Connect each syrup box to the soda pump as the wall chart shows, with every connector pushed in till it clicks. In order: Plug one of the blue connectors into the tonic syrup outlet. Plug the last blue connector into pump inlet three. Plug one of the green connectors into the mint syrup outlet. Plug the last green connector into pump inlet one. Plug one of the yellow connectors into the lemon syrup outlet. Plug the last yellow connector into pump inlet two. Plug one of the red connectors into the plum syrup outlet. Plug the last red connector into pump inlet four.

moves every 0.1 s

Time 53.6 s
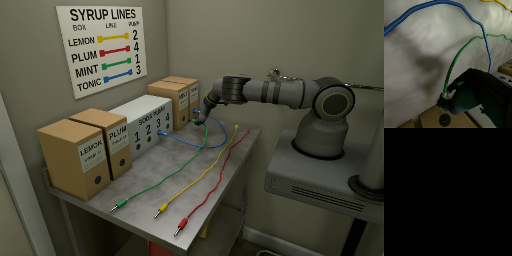C525 R505615528458562567466557425003t514528604i513550606m505538553e533549441

R490492502501490500500
R488492503
R490496504501494500500e502504506
R491499504500497500500
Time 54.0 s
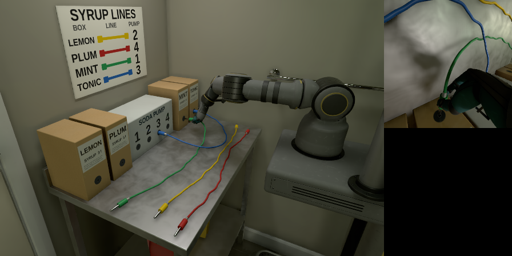C525 R501613529452561563472558423003t514528604i513550606m505538553e534549443

R492501505
R494503507
R496505508
R497505506
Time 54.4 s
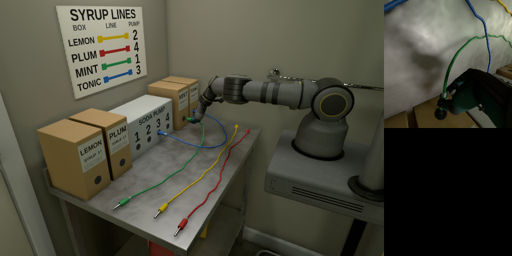C525 R499614531452561563473558423003t513528604i513550606m505538553e535550446

hold
hold
hold
Rt500518493i504479491
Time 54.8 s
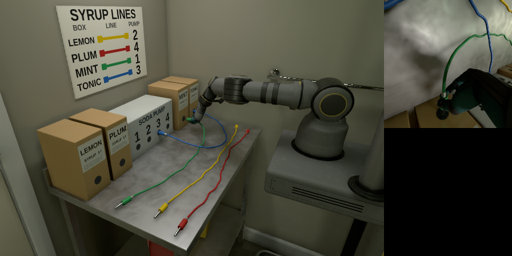C525 R499615531452561563473558423003t513528604i513550606m505538553e535551447

hold
hold
R498500502t500517494i504480492
R495500503t500513496i503485495
R495500503t500504499i501495499
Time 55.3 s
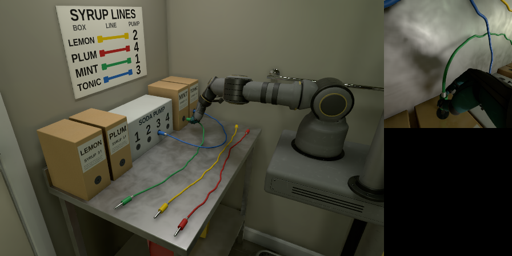C525 R499615532452561563473558423004t513527604i513550606m505538553e535551447

Rt500499500i500501500
Rt499499500
R501500500500501501500t499498500i499501499
R509501496501505504500t500498500i500501499
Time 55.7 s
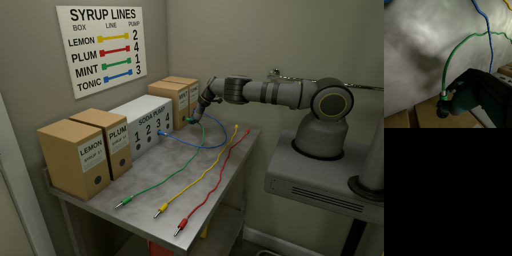C525 R498615532452561563472558423007t513525604i513553606m505538553e536551447

R516501492502509506500t500502500i501495499m500499510
R515501492502509506500t501509498i502488497m500499508
Rt501515496i503483495m500500503
Rt501515495i502485494m500500497
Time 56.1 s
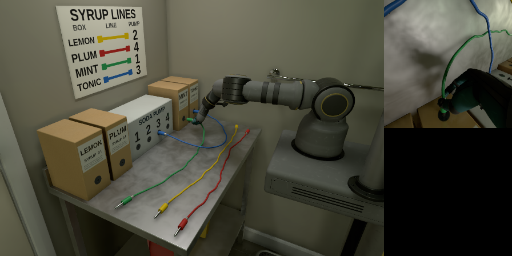C525 R502615530454557568463557427000t514530604i514546604m505537559e534550442

R502500500t500511496i501489496
R501500500t500506498i501494498m500500497
R500500501t500504499i501495499
R499500501t500505499m500500498
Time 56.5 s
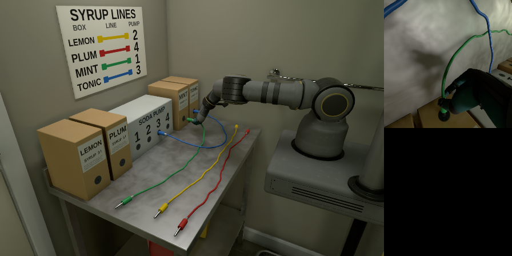C525 R502615530454557568462557427000t513529604i514547605m505537556e533550442

R497499502i501494498m500501498
R493499504t500506498
R489499506i501493498
R486499507t500507498
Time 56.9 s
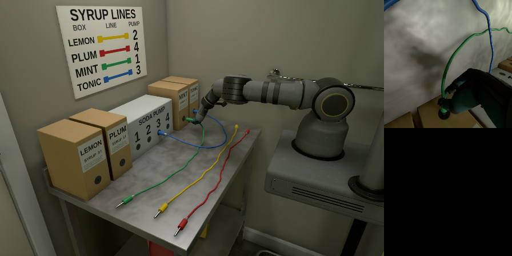C525 R501615531454557568462557427000t514530604i514546605m505538554e534550443

R484499508t500509498i501491497m500500499
R483499509t500510497i501489496
R482499509t500511496i502488495
R484500508t500513495i503486494
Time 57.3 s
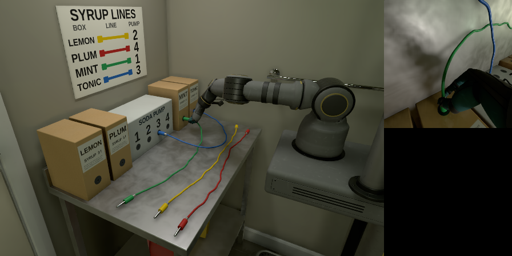C525 R497615533454557568463557427000t514531604i514546605m506538553e535550445

Rt500515495i503484494
hold
hold
Ri500484493
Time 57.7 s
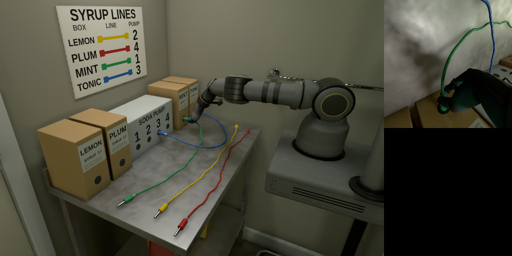C525 R496615533455557568463557427000t516532604i517547606m506538553e535551446

hold
hold
hold
hold
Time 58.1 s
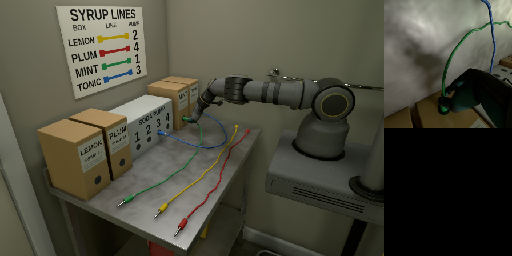C525 R497615533455558568463557427000t515532604i514546605m506538553e535551446

R498499501
R503499499
R504499498t499507497i501492496m500500502
Rt498493500i499507499m500497504
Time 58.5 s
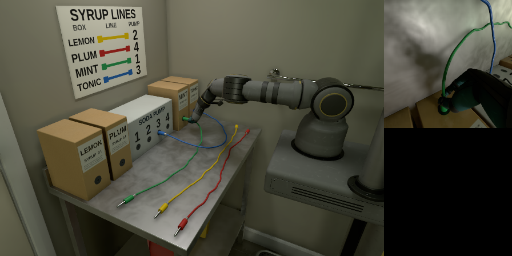C525 R497615533454557568463557427000t514531604i514547605m506537554e535550445

Rt499483501i499517500m500499508
R502499499t499482501i499518500
Rt499488500
Ri500505500m500500502
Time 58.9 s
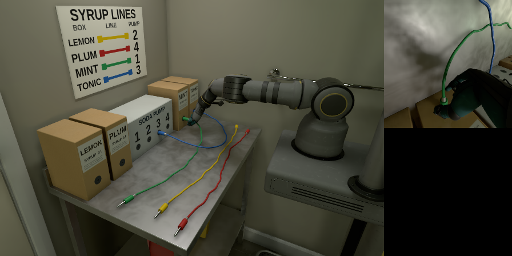C525 R497615532454557568462557427023t513515604i513565605m506537561e534550445

Rt500499500i500501500
Rm500500501
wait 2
R504491488i500499500e494498486
R507482475499501500500e491488472
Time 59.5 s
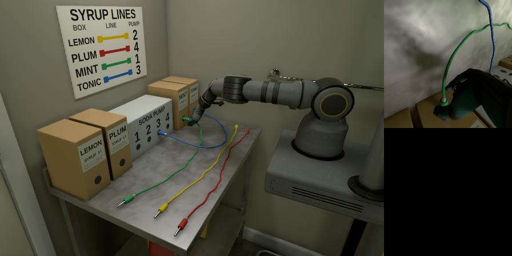C525 R498614532454557568462557427024t512514605i513565605m505536562e534550444

R505474456491508501500e489477459
R500471442482515501500e491470453
R493473434474522502500
R488478431469526502500
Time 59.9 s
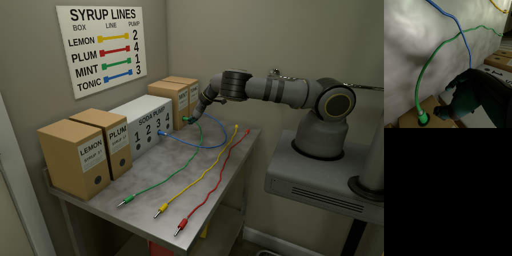C525 R498606516461565565452546425023t513514605i513564605m505536562e531542431

R485483432467528502500
R482486434466528502500
R480489436466528503500e507474469
R479491437466528503500e508477472
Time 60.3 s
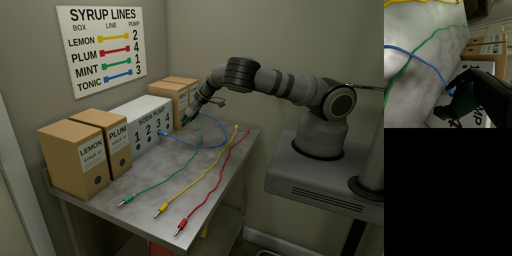C525 R493602495476584548429518432023t513514605i513564605m505536562e532532419

R479493439466528503500e509479474
R478494440466528503500t500503500i500498500e510479477
R478497441466528503500e511480479
R477498442466528503500t501508499i501492499m500500498e512481481
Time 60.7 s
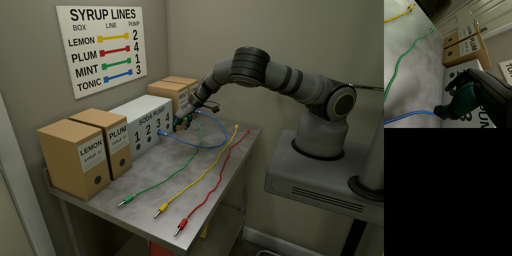C525 R486601475483596521411494455021t513516605i513563605m505536562e535525411

R478500443466528503500t500501500i500499500m499500500e512483482
R477501444466528503500t500506499i500494499m500500499e512484484
R477502444466528503500t499498500i499502500m500500501e511486485
R477504445467528503500t500498500e511487486
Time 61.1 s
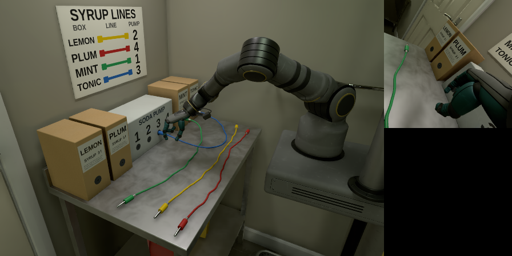C525 R479601456481598490403480489014t513521604i513558605m505536561e539520405

R477505445467528503500e510489487
R477507446467528503500i500501501e509492487
R478509447467528503500e507495488
R478512447467528503500e505499488
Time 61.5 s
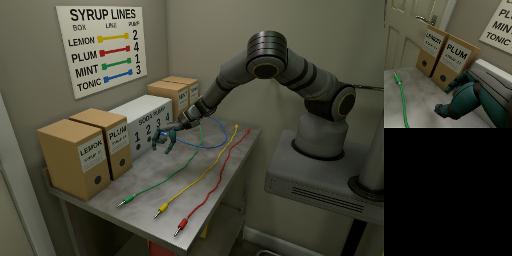C525 R471603438470588464406479526018t513518604i513561606m505536562e542517401

R478515448467528503500e503504488
R477518450467527503500e500509487
R477523454470525503500e497517486
R479527459475521502500e494522486
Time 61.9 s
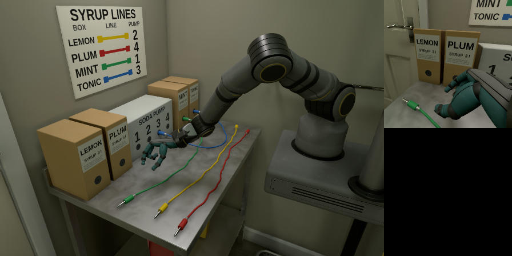C525 R463607421454571446419491558018t513518604i513561606m505536562e542519397

R486522471483514501500
R493514485491508501500
hold
hold
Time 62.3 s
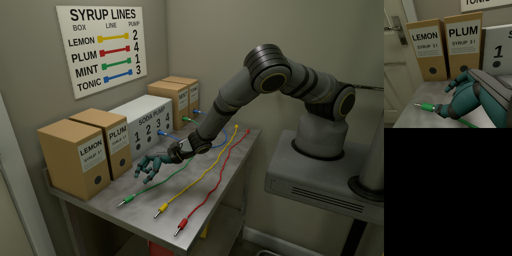C525 R459613414446562443427500568018t513518604i513561606m505536562e541524394

hold
hold
R500499501
hold
hold
hold
R500499502
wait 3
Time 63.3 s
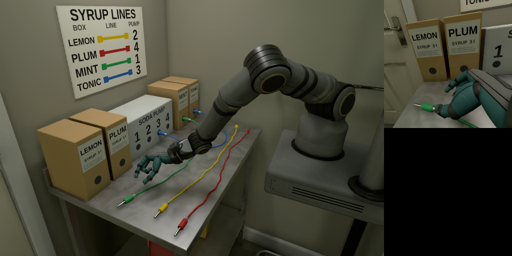C525 R459613414446562443427500568018t513518604i513561606m505536562e541524394

R492507492500497500500
R484516484500495500500
R480524481499493500500
R482528482499494500500
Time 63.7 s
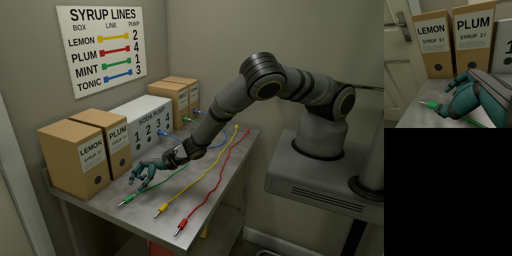C525 R454618409449562440424500565018t513518604i513561606m505536562e539528395

R487527487e491529500
R492523492500498500500t500502500i500496499e494524498
R496515496t500504500i500494499
Rt500504500i500495500
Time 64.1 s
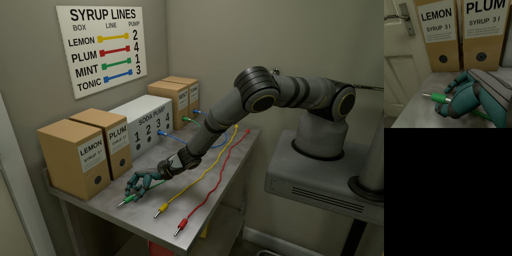C525 R451625406451562439422500563014t513520604i513557605m505536562e536536395

Rt500504500i500496500
Rt500503500i500496500
Rt500503500i500495500
Rt500503500
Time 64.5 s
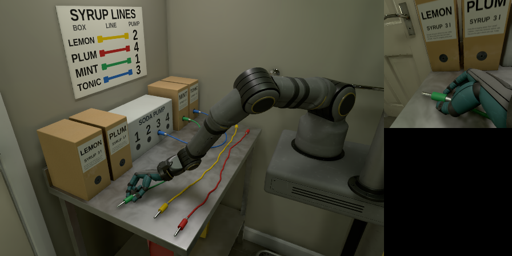C525 R451625406451562439422500563008t513524604i513552605m505536562e536536395

Rt499503500i500496500
Rt500504500i501495500
Rt500502499i500497499
Rt501509497i502490496m500500498
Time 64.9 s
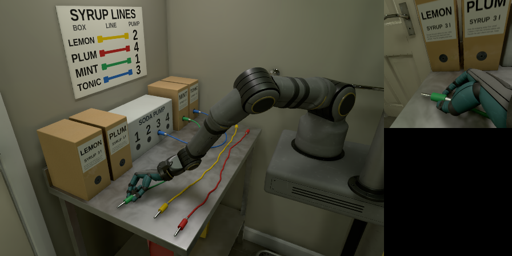C525 R451625406451562439422500563005t513525604i513550605m505536562e536536395

Rt502516494i503484493m500500497
Rt502518494i503483493
Rt502518494m500500497
hold
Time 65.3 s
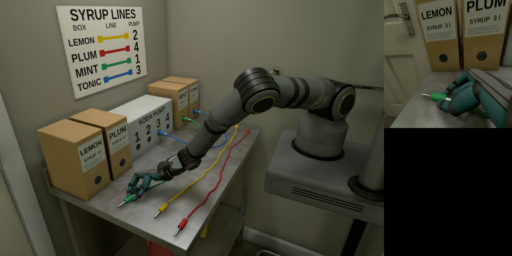C525 R451625406451562439422500563004t513526604i513549605m505537559e536536395

Rm500500497
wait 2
R500494500m500500498
R501487502499501500500
R501481512498507499500
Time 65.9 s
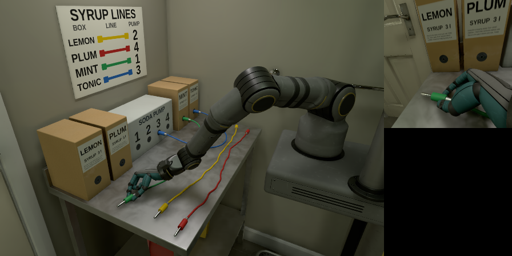C525 R451624406450561439422500563004t513526604i513549605m505537555e536535395

R502478524496513498500m500500498
R506479535493522497500e507478501
R510482540491528496500e508479499
R514487541489532495500m500501499e509481497
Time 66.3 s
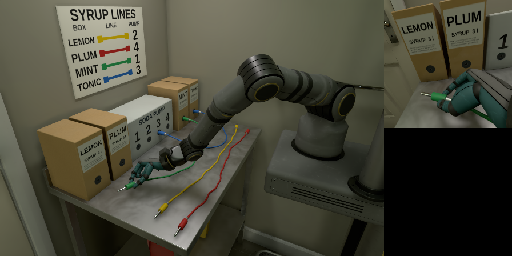C525 R453617415441559445436506576004t513526604i513549605m506537553e538528395

R515490542489534495500e509484495
R516493542489535495500
R517495541489535495500
R517496541489535495500
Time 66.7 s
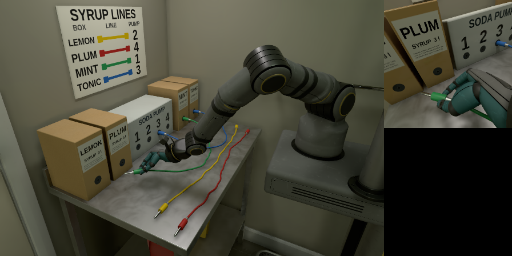C525 R457615428427557463468519593004t513526604i513549605m506538553e541524394

R516497541489535495500
R515498541489535495500
R513499541489536495500
R511500541488535495500
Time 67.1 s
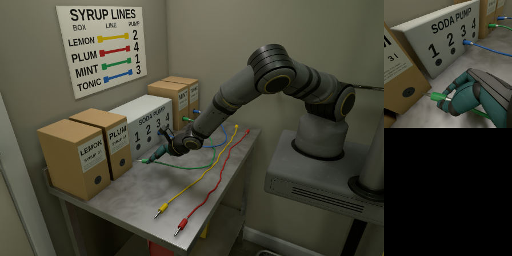C525 R462614442420558485505531595004t513526604i513549605m506538553e542524391

R508500541489535495500
R503500540490531495500
R499501536492526496500e490526501
R497500525495517497500
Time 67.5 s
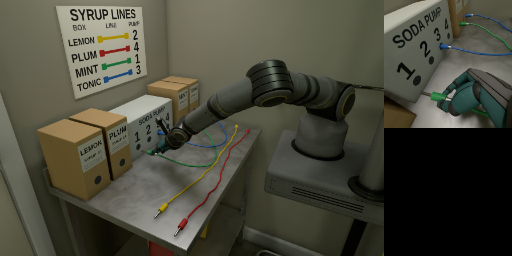C525 R463615455422562506539541583004t513526604i513549605m506538553e541531389

R498500515497509499500
hold
hold
hold
